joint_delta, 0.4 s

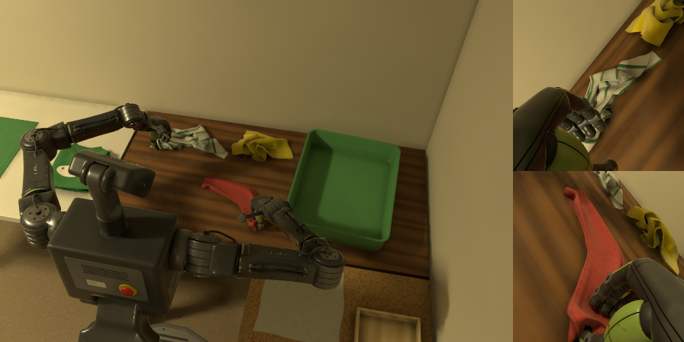R joints 46 81 -67 121 61 -35 19, 419 -293 797, 7 4 -100, 87 48 8, 27, tips 15 22 125, 21 64 126, 4 64 125, -13 62 122, -28 66 109. L joints 89 33 -86 89 66 -64 41, 592 93 920, 0 0 -100, -94 34 0, 36, tips 15 -22 124, 21 -72 125, 4 -72 125, -12 -73 121, -27 -74 109. Torso joints 346. Base. Camera -714 -482 2248, 68 12 -72, 19 -98 2

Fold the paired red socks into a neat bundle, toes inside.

R500491500493495499502481t500511500i500491500m500491500r500490500l500492500 L500500500500500500500499t500500500i500500500m500500500r500500500l500500500 B500500500
